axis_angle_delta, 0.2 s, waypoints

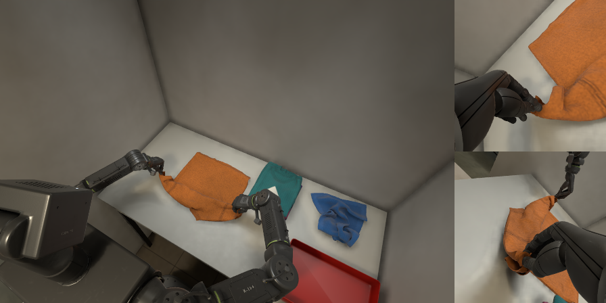R 518 -144 76, -1 7 -100, -8 99 7, 0, tips 13 38 102, 19 48 105, 3 49 106, -11 43 102, -23 45 92. L 511 290 80, -11 0 -99, -99 -1 11, 0, tips 11 -44 103, 20 -36 103, 3 -47 108, -10 -38 102, -23 -40 92. Base. Camera 101 -329 1069, 54 31 -78, 49 -87 -1

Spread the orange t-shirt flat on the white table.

right position: 0.1 -0.1 -0.2; rotation: -0.94 -0.33 0.07 0.2; thumb: 0.2 1.4 -0.7; index: -0.2 -1.1 -0.4; middle: 0.0 -0.7 -0.4; ring: 0.0 0.0 0.0; little: 0.0 0.0 0.0
left position: 0.3 0.1 -0.3; rotation: -0.02 -0.33 -0.94 0.4; thumb: 0.4 -1.7 -0.9; index: -0.4 0.6 -0.3; middle: 0.1 1.1 -0.6; ring: 0.0 -0.1 0.0; little: 0.0 0.0 0.0
base: 0.0 0.0 0.0
